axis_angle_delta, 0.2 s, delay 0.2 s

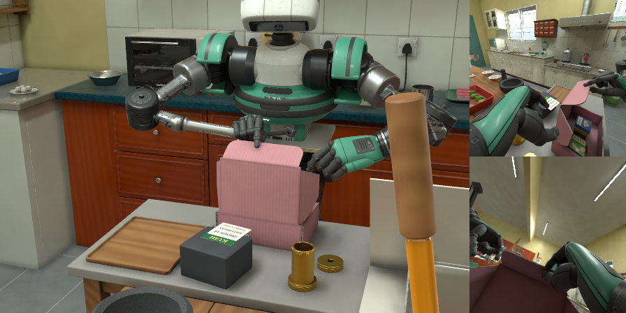R 488 53 230, 90 30 -31, 33 -2 94, 0, tips 15 45 123, 16 56 126, 6 45 63, -10 42 56, -22 42 51. L 550 221 215, -32 -63 -71, -73 64 -24, 28, tips 15 -17 124, 15 -77 126, 6 -44 75, -10 -40 66, -21 -39 59. Base. Camera 1754 433 655, -90 -31 -32, -32 95 -1

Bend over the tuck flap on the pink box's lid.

right position: 0.6 -0.1 -4.0; rotation: -0.09 -1.00 -0.03 9.2; thumb: 0.3 2.9 -1.6; index: 0.7 -3.4 -2.0; middle: 0.0 0.0 0.0; ring: 0.0 0.0 0.0; little: 0.0 0.0 0.0
left position: 0.1 0.0 0.0; rotation: -0.44 0.90 -0.08 0.1; gripper: 2.8; thumb: 0.0 0.0 0.0; index: 0.0 0.0 0.0; middle: 0.0 0.0 0.0; ring: 0.0 0.0 0.1; little: 0.0 0.0 0.0
base: 0.0 0.0 0.0
